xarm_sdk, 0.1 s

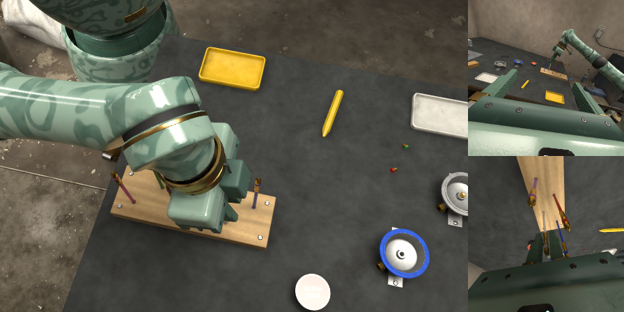R 735 -148 113, 21 18 -96, -67 74 0, 14. L 455 259 241, 67 -74 -10, -74 -67 6, 110. Camera 861 -239 627, -32 24 -92, 60 80 0
right.set_servo_cartesian([734.8, -147.8, 113.2, -179.9, 16.1, -138.0])
right.set_gripper_position(108)
left.set_servo_cartesian([454.8, 258.7, 240.7, 148.0, -83.2, -15.7])
left.set_gripper_position(850)

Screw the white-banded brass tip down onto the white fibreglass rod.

right.set_servo_cartesian([731.9, -145.4, 112.5, -179.4, 16.1, -106.9])
left.set_servo_cartesian([454.9, 258.8, 240.6, 147.9, -83.2, -15.6])
